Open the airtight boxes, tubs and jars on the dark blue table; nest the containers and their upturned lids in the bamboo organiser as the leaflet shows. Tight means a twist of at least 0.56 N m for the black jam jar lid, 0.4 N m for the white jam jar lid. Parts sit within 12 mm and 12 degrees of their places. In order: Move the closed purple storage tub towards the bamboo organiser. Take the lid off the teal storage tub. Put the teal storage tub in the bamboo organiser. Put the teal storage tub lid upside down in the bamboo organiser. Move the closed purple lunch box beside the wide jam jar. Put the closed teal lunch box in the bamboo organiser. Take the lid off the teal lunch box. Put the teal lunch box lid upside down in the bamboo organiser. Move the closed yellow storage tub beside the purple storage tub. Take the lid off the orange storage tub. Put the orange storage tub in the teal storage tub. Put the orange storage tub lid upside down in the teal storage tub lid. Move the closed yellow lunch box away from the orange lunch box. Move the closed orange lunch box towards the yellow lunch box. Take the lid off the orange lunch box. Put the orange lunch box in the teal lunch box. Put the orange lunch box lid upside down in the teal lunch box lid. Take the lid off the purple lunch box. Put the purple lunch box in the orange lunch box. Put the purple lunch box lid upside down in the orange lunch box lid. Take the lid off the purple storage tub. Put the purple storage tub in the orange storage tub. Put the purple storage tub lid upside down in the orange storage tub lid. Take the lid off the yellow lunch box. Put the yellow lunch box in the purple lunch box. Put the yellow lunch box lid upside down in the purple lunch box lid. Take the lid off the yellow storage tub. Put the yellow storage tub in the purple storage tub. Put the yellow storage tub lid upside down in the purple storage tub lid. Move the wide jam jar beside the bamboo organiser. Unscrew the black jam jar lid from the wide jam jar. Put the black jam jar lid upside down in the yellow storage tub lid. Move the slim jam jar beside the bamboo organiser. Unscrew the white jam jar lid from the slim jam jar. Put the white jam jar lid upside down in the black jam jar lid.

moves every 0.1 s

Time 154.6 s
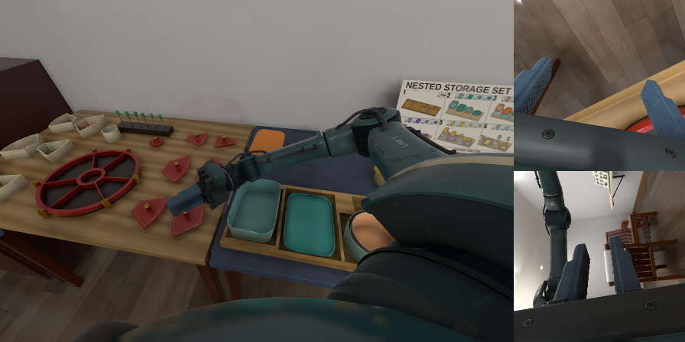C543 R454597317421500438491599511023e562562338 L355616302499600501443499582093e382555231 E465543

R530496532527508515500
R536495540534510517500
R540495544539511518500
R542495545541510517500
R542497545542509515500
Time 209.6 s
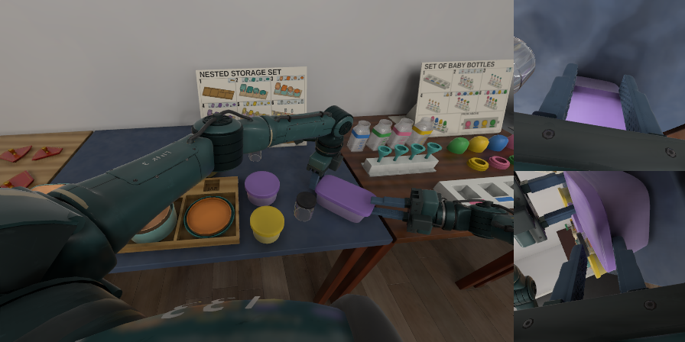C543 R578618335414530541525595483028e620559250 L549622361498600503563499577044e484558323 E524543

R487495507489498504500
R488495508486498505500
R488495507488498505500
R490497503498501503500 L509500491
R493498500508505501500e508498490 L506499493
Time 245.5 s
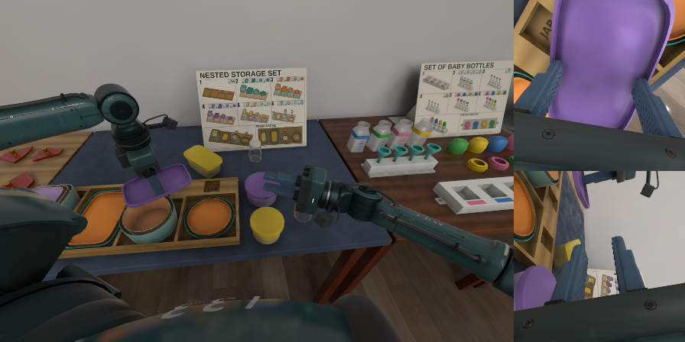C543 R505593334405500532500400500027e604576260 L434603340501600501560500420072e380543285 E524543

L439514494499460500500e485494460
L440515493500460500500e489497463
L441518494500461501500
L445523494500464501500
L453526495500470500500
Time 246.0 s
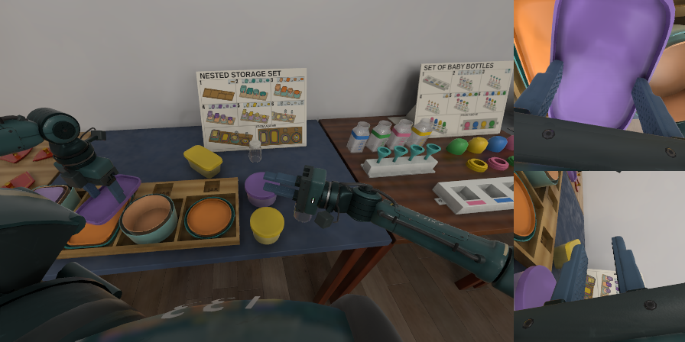C543 R505593334405500532500400500027e604576260 L401614336501600501598499483072e375540267 E524543

L464526496500477500500
L477523497500485500500
L489515499500493500500
L496508500500498501500
hold
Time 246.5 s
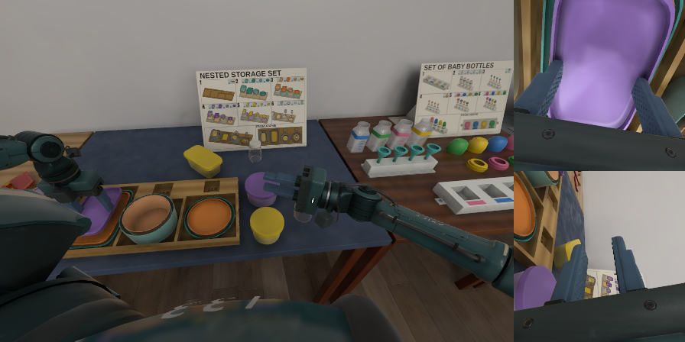C543 R505593334405500532500400500027e604576260 L390624335501600501600499508072e375539267 E524543

L501501500500500500500
L501500500
hold
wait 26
L500504500
L501508499500501501500
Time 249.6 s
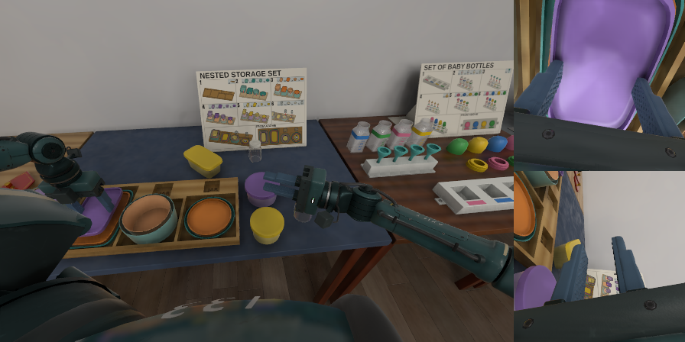C543 R505593334405500532500400500027e604576260 L390625335501600501600499508072e375539267 E524543

L501511499
L501511500
L500509500
L499506500500500500490
L499502500500500500490
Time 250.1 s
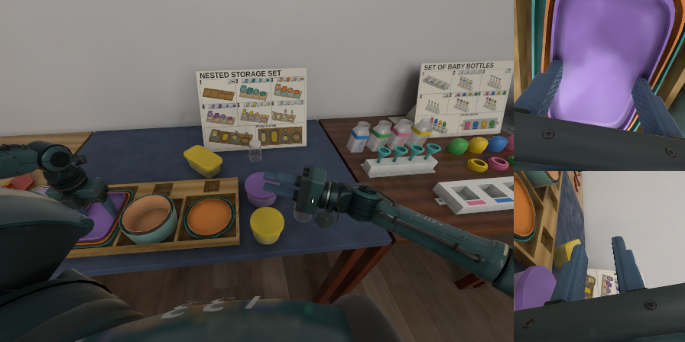C543 R505593334405500532500400500027e604576260 L390630335500600501600500507070e375540269 E524543

L500500500500500500490
hold
hold
hold
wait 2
L500495500
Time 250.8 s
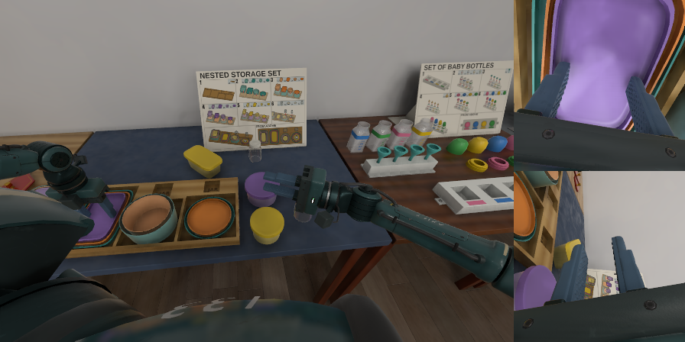C543 R505593334405500532500400500027e604576260 L390630335500600500600500507060e375540269 E524543

L500490500
L500482500
L500475500e498500488
L501472500
L500473500
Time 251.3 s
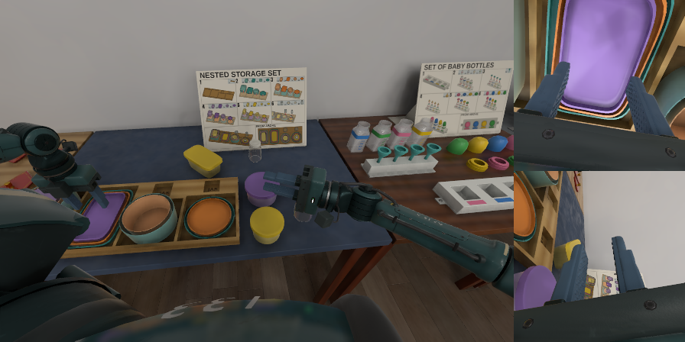C543 R505592334405500532500400500027e604576260 L390617335500600501600500507060e374539265 E524543

L500479500500500500500
L500486500
L500494500
L500499500
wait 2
B501502503
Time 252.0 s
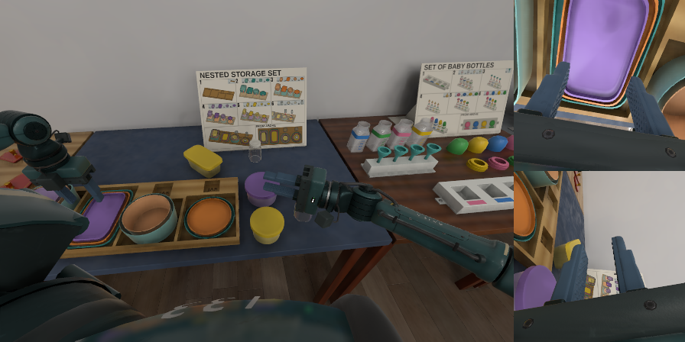C543 R505592334405500532500400500027e604576260 L390612335500600501600500507060e374538263 E524543

B506508512
B512516525
B517523537
B520528545
B521531548
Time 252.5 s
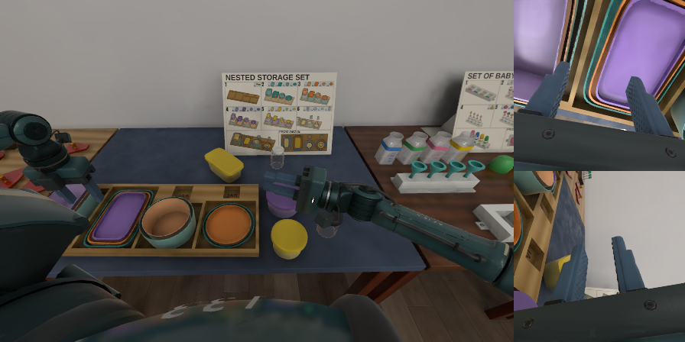C543 R505592334405500532500400500027e604576260 L390612335500600501600500507060e374538263 E524543

B520530546
B518526541
B514520532
B508512519
hold
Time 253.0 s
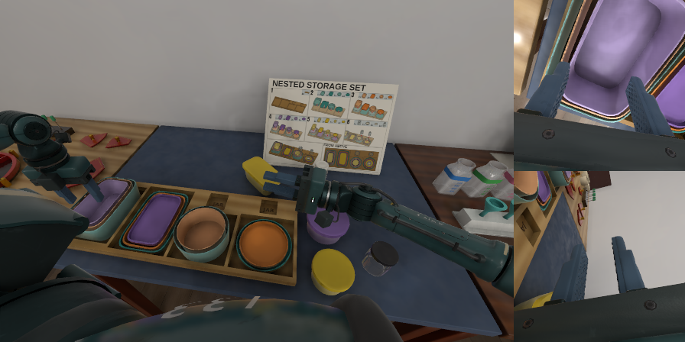C543 R505593334405500532500400500027e604576260 L390613335501600501600499507060e374538262 E524543

hold
hold
hold
hold
hold
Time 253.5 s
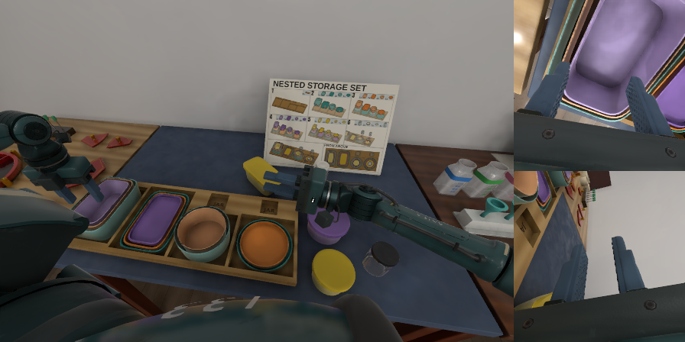C543 R505592334405500532500400500027e604576260 L390612335500600501600500507060e374538263 E524543

R508502499500499499500 L508499499500503500484
R518505498499499498500 L518498499500506500500
R532508497499498497500 L532497499500510500500
R544510495499497495500 L544497498500515500500
R554513494499496494500 L554498497500518500500
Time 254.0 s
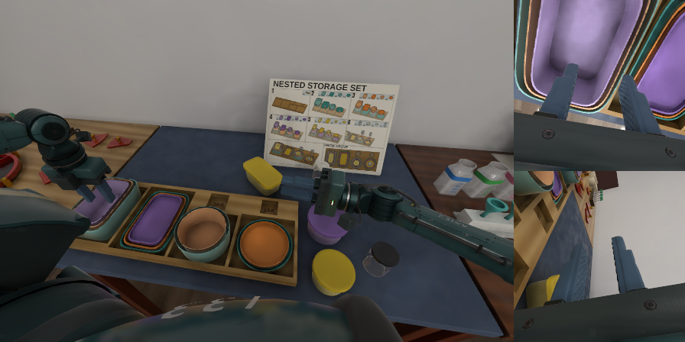C543 R518596333404506529494400501027e610572256 L403611334500600501600500492044e375538266 E524543

R559515494498496494500 L559498497500520500500
R560516494498496493500 L561499496499521500500
R560516494498496493500 L562500496499521500500
R559518494498495493500e507491495 L562500496500521500500
R557521494498495494500e502495499 L562499497500521499500
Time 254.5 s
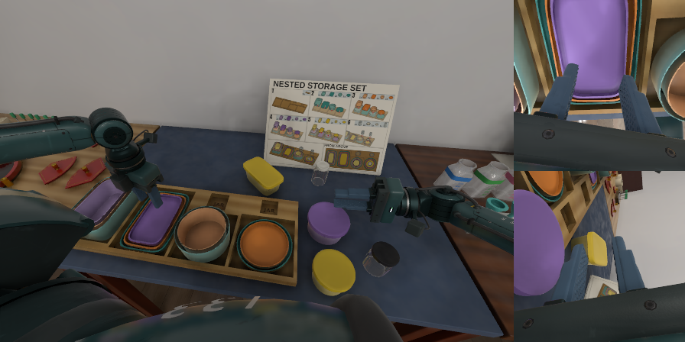C543 R551605330404519521482402503027e618566250 L437610332499600501589501453044e380543284 E524543

R549523494499496495500e498500502 L562500497500521499500
R539524495499497495500 L561500497500521500500
R523521497499498496500 L562500497500520500500e537511549
R509517499 L562500497500520500500e543509547
R499510500500499499500 L561499497500521500500e548508543
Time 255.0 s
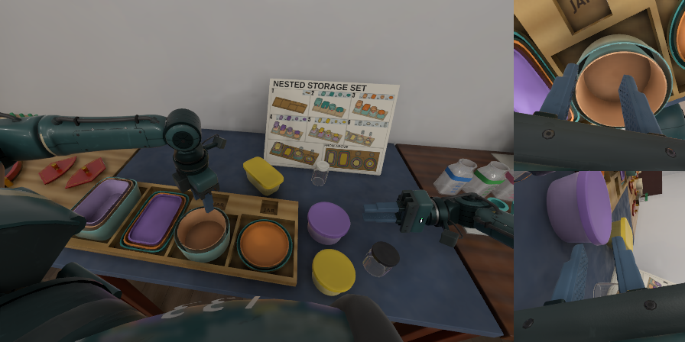C543 R569616327405526516474403504027e616568252 L471610330499600502563502423044e399550311 E524543

R494504500 L561500496499521499500
L562499496500521499500
L562499496500521499500
R500500500 L562500497500521500500
L561500497500521500500e561500517
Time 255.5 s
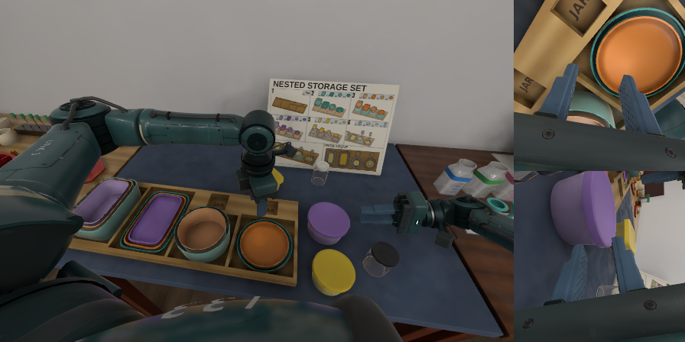C543 R568618327405526515474404504027e615569252 L506610328499600501527501404044e430554329 E524543

L558501496500520499500
L552502497500517499500
L539506498500513499500
L527509499501509499500
L514509500501505500500
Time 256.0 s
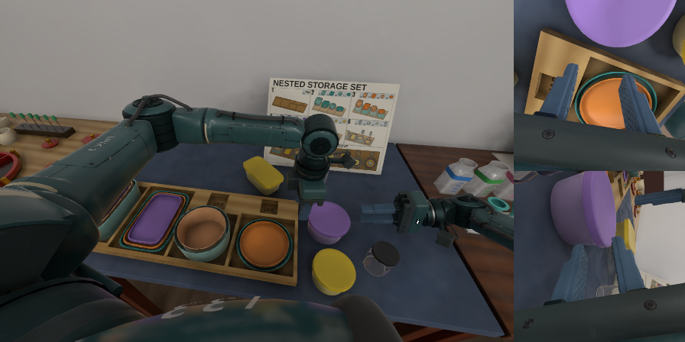C543 R568617327405526515474404504027e616568252 L531611327500600502498502400044e455555331 E524543

L504507500
L500504500
hold
L500500500
hold
R499501500 L500501500
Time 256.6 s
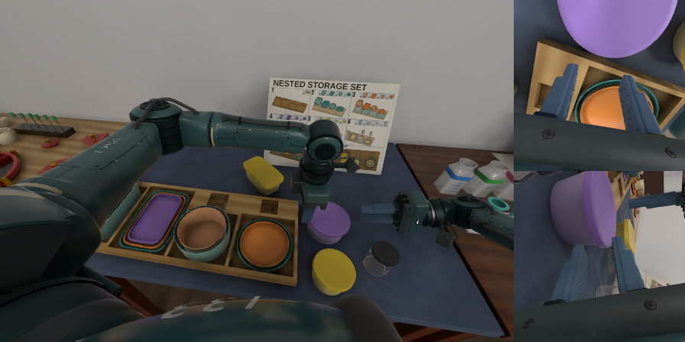C543 R568617327405526515474404504027e616568252 L532613327499600502497502400044e457556331 E524543

R492503500 L500508500499500499500
R484504500 L501516500
R483504500499500499500 L500518500
R486504500 L500517499
R489503500500501500500 L500513500
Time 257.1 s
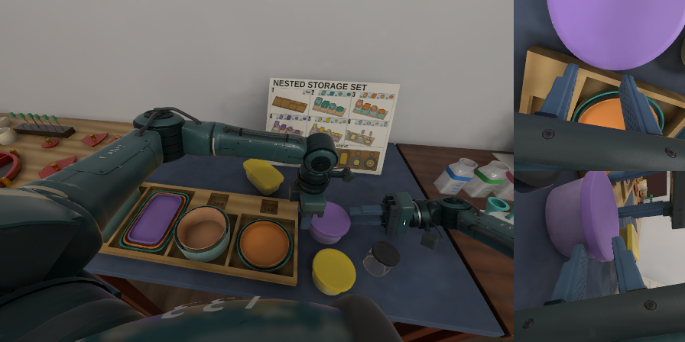C543 R560619327405527515473404505027e615569252 L532621327500600501497501400044e457560330 E524543

R491502500 L500508500
R496497500 L500503500
R498493500 L501501500
R499494500 L505500500
R497498500 L509500500
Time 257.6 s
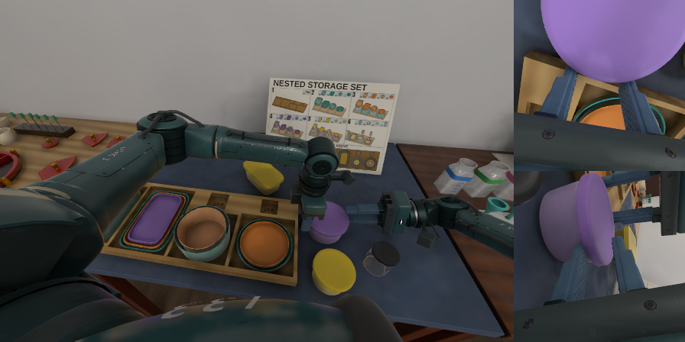C543 R558617327405527516473404505027e616568251 L533623327500600501497501400044e458561330 E524543

R496499500 L510500499
R492498500 L512499499
R488497500501499500500 L513499499
R485497499503498500500 L513500499
R483497498508498498500
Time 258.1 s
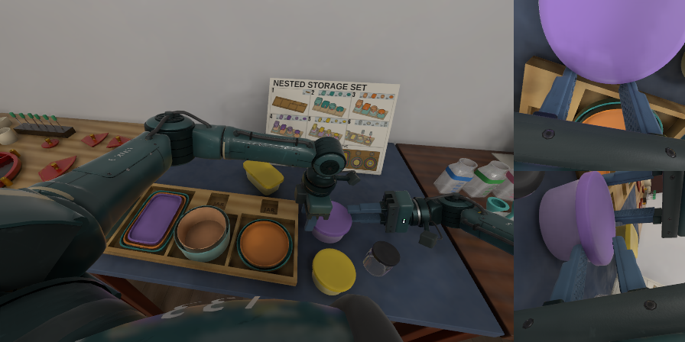C543 R560617328407531519468405501028e617567250 L535623327498600501497501400044e461561330 E524543

R482497497512498496500 L511499498
R482497497514498495500e505495493
R483497497513498496500
R488498498504497501500 L507500498
R492500498494495507500 L504500498
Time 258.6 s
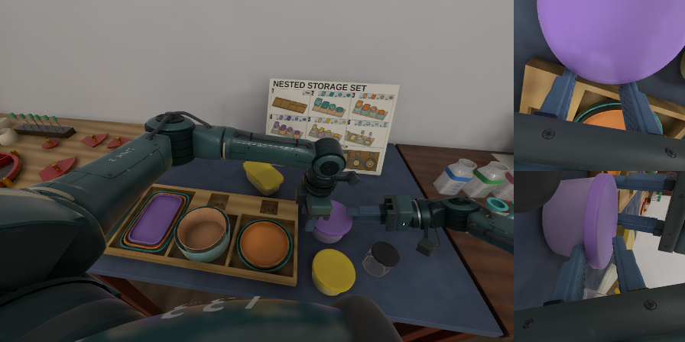C543 R559617327410536523460409487028e620565247 L535623327498600501497501400044e461561330 E524543

R494503499488492509500 L502500499
R496504499486491509500 L499500499
R497502498489492508500 L492500499
R497499498492493506500 L486500499
R496491499495495501500 L488500500
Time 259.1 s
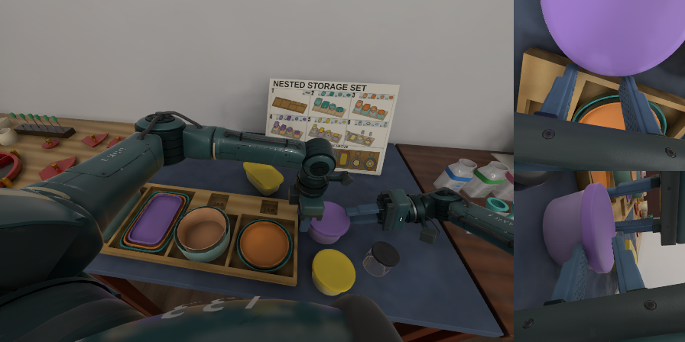C543 R558617326404528503472404501027e612569256 L531623327500600501497501400044e457561330 E524543

R494483499498498497500 L494500500
R494488500 L502499500
R494498500500500499473 L507500500
L506500500
hold
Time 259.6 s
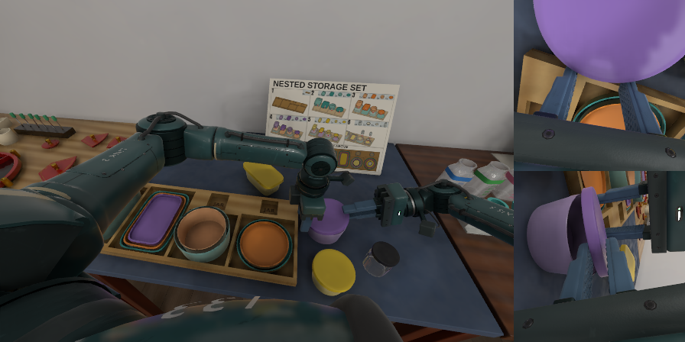C543 R555614326405531502469405501011e613565257 L532623327500600501497501400044e457562330 E524543

hold
hold
hold
R499499500 L499500500
R499494500 L495496500
R499488500 L492493500
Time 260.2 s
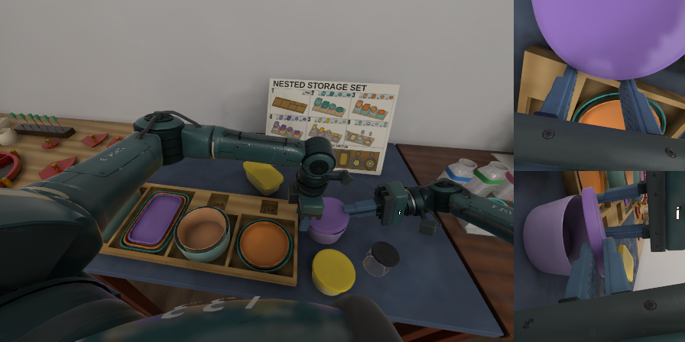C543 R555612326405531502469405501010e613565256 L531622327500600501497501400044e456561330 E524543

R499485500500500499500 L494491500e494492502
R499486500 L497491500
R500492500 L497487501
L496484500
L497486500
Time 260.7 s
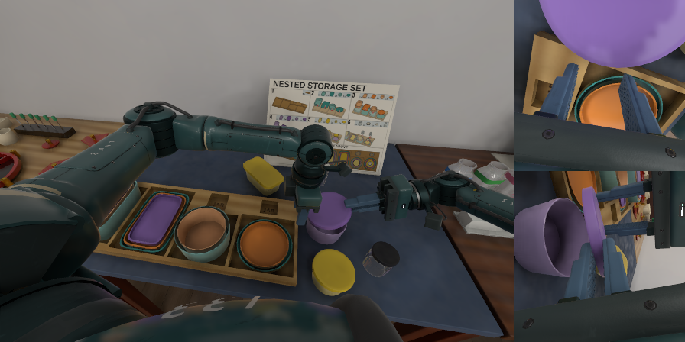C543 R555607326405532502468405501010e615561255 L529615327500600501497501400044e453557331 E524543

L499490500
L499495500
hold
hold
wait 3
R499499500
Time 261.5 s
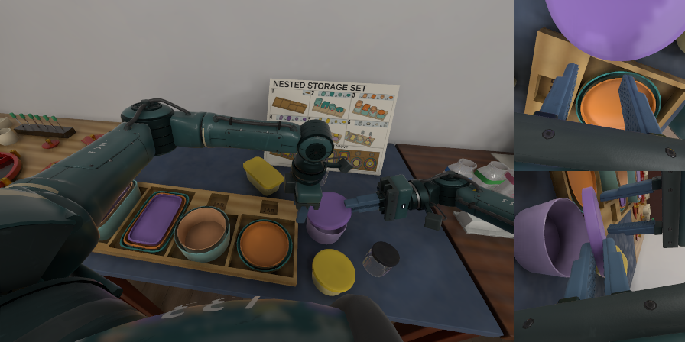C543 R555607326405532502468405501010e615562256 L528613327500600501497501400044e453556331 E524543

hold
hold
hold
R505496498501501501500
R512492495501503503500 L501500500
R524486490501506506500 L506499500
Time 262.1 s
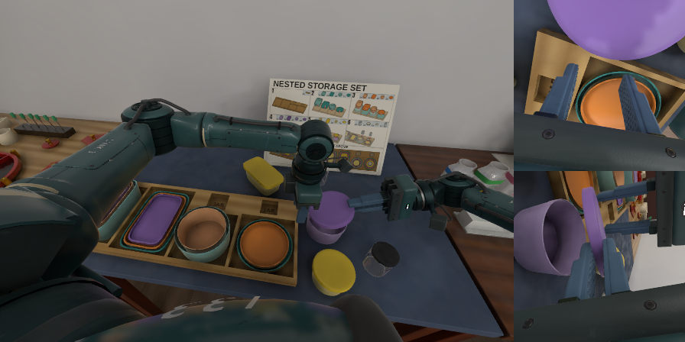C543 R557605325405530504470405501010e617561253 L529613327500600501497501400044e453556331 E524543

R535482485502508509500e520497470 L513498500500500500511
R547479481502510512500 L524497499
R553479478502512514500 L533499499
R551480478503511514500 L535502500501500500500
R546482481503510512500 L531504500
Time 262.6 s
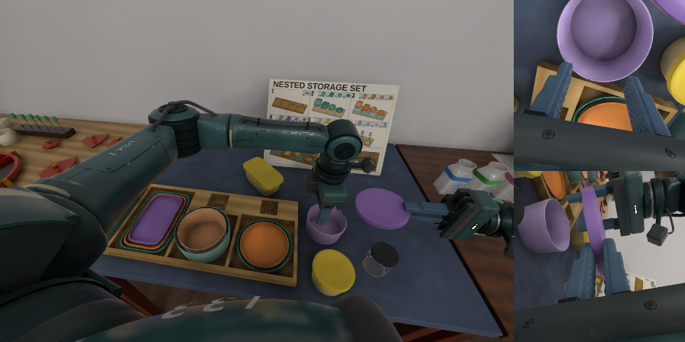C543 R582595315403508524492400500010e628562232 L542613327500600501497501400055e466557330 E524543

R533487487502507509500 L520505500
R521492492501504506500 L509505500
R510495497500502503500 L503503500
hold
hold
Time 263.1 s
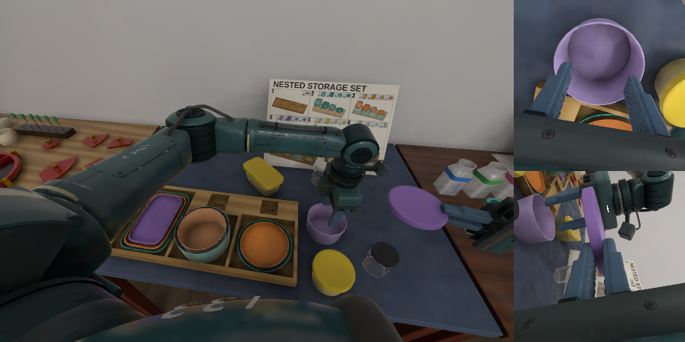C543 R593590311405498532502400499010e630562225 L548615327500600502497502400055e472558328 E524543

hold
L499505500
L499511500
L500517500
L500519500
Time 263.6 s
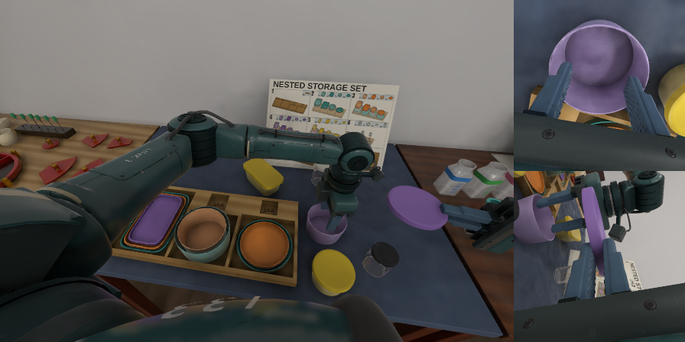C543 R593590311405498532502400499010e630562226 L548621327500600502497502400055e472560328 E524543

L500515500
R500500499 L500509500500500500528
L500504500
L500502500
hold
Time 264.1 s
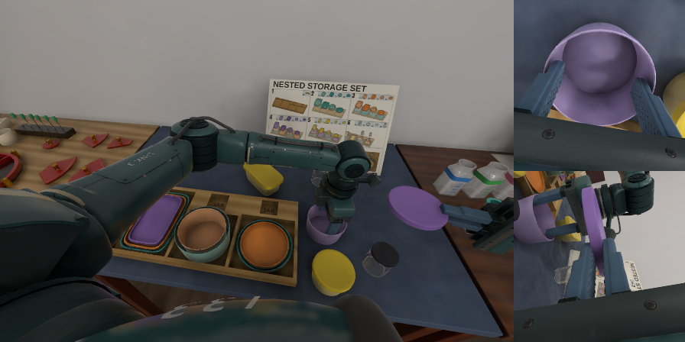C543 R593590311405498532502400499010e630562225 L548624327500600502497502400071e472562327 E524543

L500501500
hold
hold
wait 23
R500500501494500502500 L498496500e499494502
R500500501486500505500 L495489500
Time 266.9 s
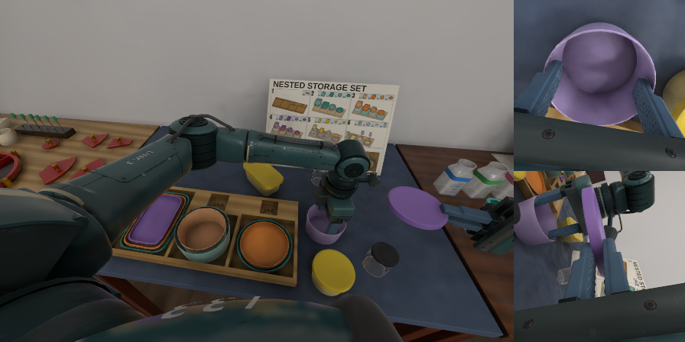C543 R593590311405498532504400506010e630562225 L547623327500600502497502400073e472561327 E524543

R500500500476500508500e501494501 L486480499
R500500500467500511500 L474475498
R500499500460500514500 L461475497
R500500500455499515500e500490503 L450477495
R500500500453499516500 L443480494499500501500
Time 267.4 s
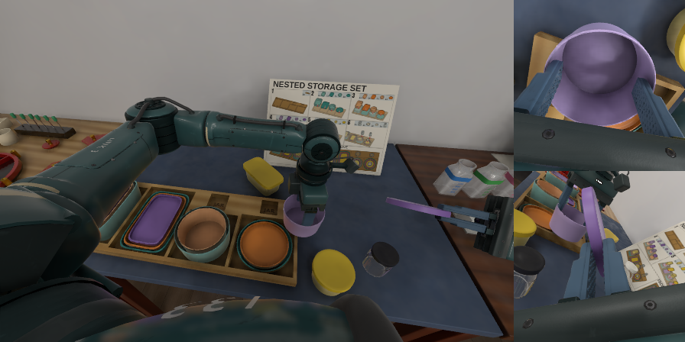C543 R593591311405499532524432570010e630558227 L527611325501600502497502400073e455556331 E524543

R499500500453500516500 L440482494
R499500500453500516500 L439484494
R500500500453500516500e500488504 L439485494
R500500500453499516500 L438488494
R500500500453499516500 L438491494
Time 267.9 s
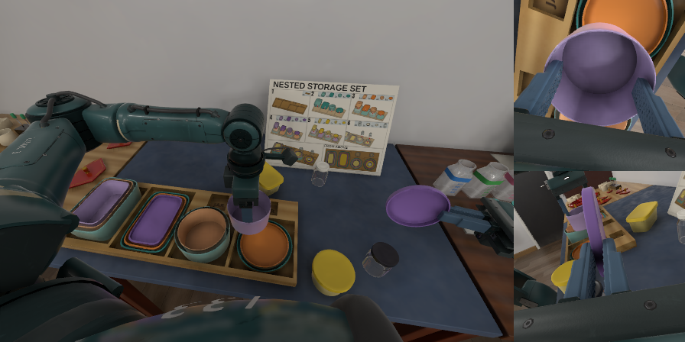C543 R592591311405499532531521593010e630554229 L494603321500600501497501400073e421551326 E524543

R500500500453500515500 L439495494
R500499500453501516500 L442499494
R500500500453500516500 L453503495
R500500500453500516500 L467506497
R500501500456500514500 L481506499
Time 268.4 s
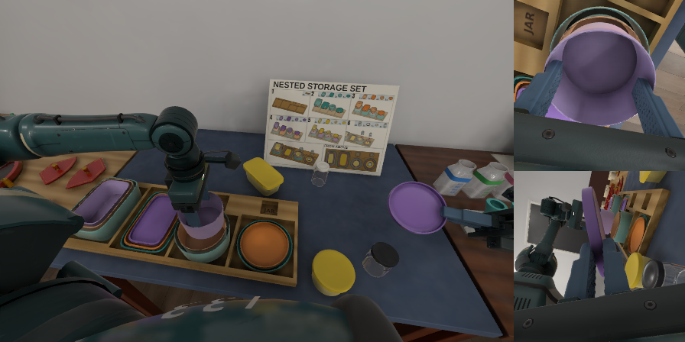C543 R592591311405500532513592537010e630550231 L469604319500600501497501400073e395548308 E524543

R500500500462500513500e500499501 L492506499
R500500500473501510500 L498504500e498499499
R500500500483501506500e501503498
R500499500491500503500 L500499500
hold
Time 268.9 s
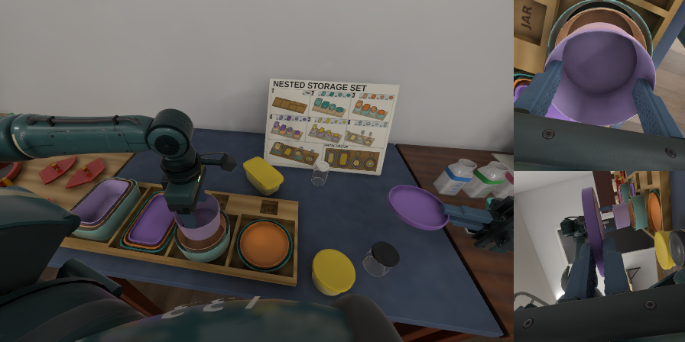C543 R592590311405500532500600500010e630549231 L468605319500600501497501400073e393547306 E524543

hold
hold
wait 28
L500506499501500500500
L499514499
L499522499
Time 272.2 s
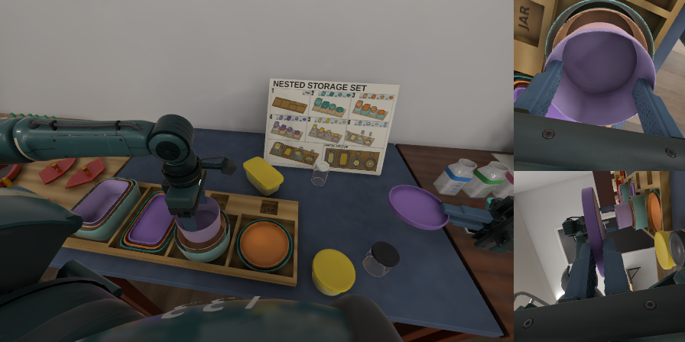C543 R592590311405500532501600500010e630549231 L467608318500600501497501400073e393548306 E524543

L500526500501500499500
L500526500
L500523500
L500516500
L500509500500500500490
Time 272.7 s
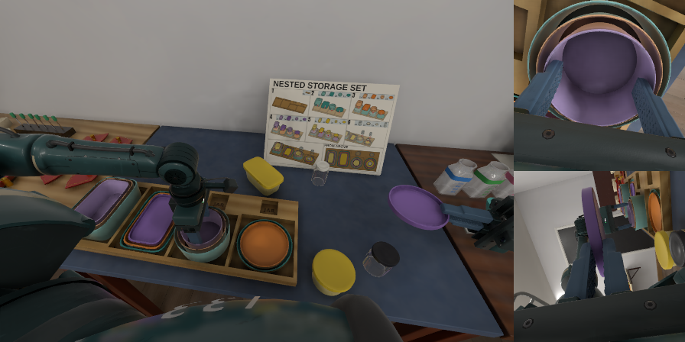C543 R592590311405500532501600500010e630549231 L468620318501600502497502400073e394552306 E524543

L500503500500500500490
L500501500500500500490
L500500500500500500491
hold
hold
hold
